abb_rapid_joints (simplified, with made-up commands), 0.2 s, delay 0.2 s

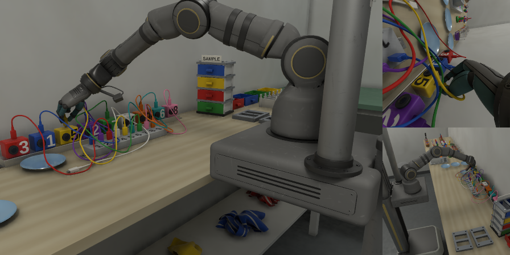R joints -24 62 -23 61 -97 -44 40, 675 211 90, 58 0 -82, 0 100 0, 3, tips 12 28 104, 13 50 105, 6 37 55. Torso joints 534. Base. Camera -214 709 326, 62 -74 -26, -77 -64 0
MoveAbsJ [-23.9,61.9,-23.3,60.9,-96.5,-43.6,39.5], v10, fine, tool0;
g_MoveTo 2.8;
Set_thumb [12.4,28.4,103.9];
Set_index [13.4,50.3,105.0];
Set_middle [5.8,37.4,54.9];
Set_torso [534.2];
Set_base [0.0,0.0,0.0];

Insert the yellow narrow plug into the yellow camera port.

MoveAbsJ [-23.4,61.6,-22.0,62.4,-94.2,-42.4,38.0], v30, fine, tool0;
g_MoveTo 0.0;
Set_thumb [13.5,38.4,100.8];
Set_index [14.4,40.8,101.9];
Set_middle [5.8,37.4,53.4];
